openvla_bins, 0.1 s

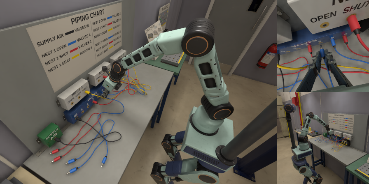R -208 20 862, -46 52 72, 43 -58 69, 13. Base. Camera 696, 8 -74 -67

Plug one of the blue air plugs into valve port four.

127 131 132 128 128 128 0 128 128 128
